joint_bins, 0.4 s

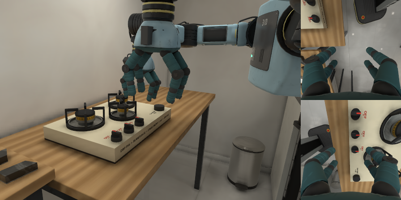R joints 86 12 -84 85 85 -95 87, 468 14 185, 1 1 -100, 97 -25 1, 70, tips 18 -44 131, 19 43 131, -19 43 131, -19 -43 131. L joints 102 74 -85 127 103 -100 39, 369 264 261, 0 -1 -100, -96 28 0, 70, tips 19 43 131, 19 -43 131, -19 -43 131, -19 43 131. Torso joints 709. Base. Camera 289 671 361, 20 -94 -28, -97 -22 3

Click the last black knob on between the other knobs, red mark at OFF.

144 138 142 148 147 110 140 161 128 128 128 128 128 128 128 128 128 128 128 128 130 128 124 128 127 130 128 160 128 128 128 128 128 128 128 128 128 128 128 128 130 128 128 128
